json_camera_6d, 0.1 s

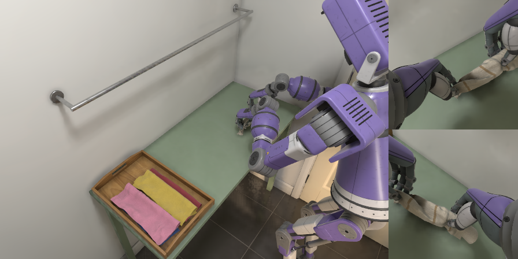R 325 -110 1458, -4 78 62, -84 -36 40, 10, tips 14 34 125, 22 59 127, 4 58 127, -12 51 122. L 258 -24 1367, 5 68 73, 84 37 -40, 2, tips 16 -39 124, 21 -58 126, 3 -53 125, -12 -49 121. Base. Camera 972, -2 -74 -68
{"right": {"position": [0.325, -0.110, 1.458], "rotation": [-0.538, 0.510, -0.672, -0.842, -0.364, 0.398], "gripper": 0.010, "thumb": [0.014, 0.034, 0.125], "index": [0.022, 0.059, 0.127], "middle": [0.004, 0.058, 0.127], "ring": [-0.012, 0.051, 0.122]}, "left": {"position": [0.258, -0.024, 1.367], "rotation": [0.536, -0.640, 0.551, 0.843, 0.365, -0.396], "gripper": 0.002, "thumb": [0.016, -0.039, 0.124], "index": [0.021, -0.058, 0.126], "middle": [0.003, -0.053, 0.125], "ring": [-0.012, -0.049, 0.121]}, "base": [0.000, 0.000, 0.000]}

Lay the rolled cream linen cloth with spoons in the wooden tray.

{"right": {"position": [0.325, -0.111, 1.457], "rotation": [-0.537, 0.510, -0.671, -0.842, -0.363, 0.398], "gripper": 0.000, "thumb": [0.016, 0.048, 0.121], "index": [0.021, 0.048, 0.123], "middle": [0.004, 0.052, 0.124], "ring": [-0.012, 0.050, 0.122]}, "left": {"position": [0.257, -0.025, 1.366], "rotation": [0.536, -0.640, 0.550, 0.842, 0.365, -0.396], "gripper": 0.000, "thumb": [0.016, -0.049, 0.120], "index": [0.021, -0.051, 0.123], "middle": [0.004, -0.050, 0.124], "ring": [-0.012, -0.049, 0.121]}, "base": [0.000, 0.000, 0.000]}
